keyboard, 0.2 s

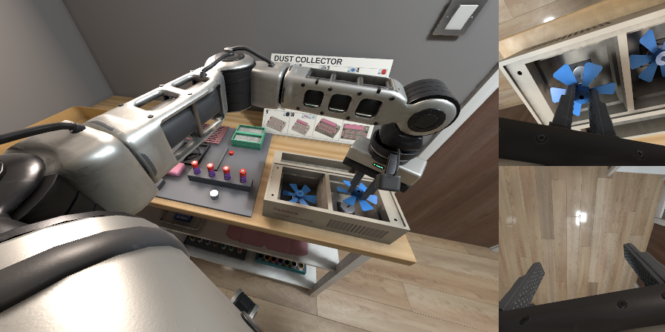R 598 135 -89, 0 100 0, -4 0 100, 110. L 255 314 244, 7 99 7, -72 0 70, 19. Base. Head 37 44. Camera 1226, 0 69 72, 100 0 0

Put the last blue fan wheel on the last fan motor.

L> f14 i2 l1 x10
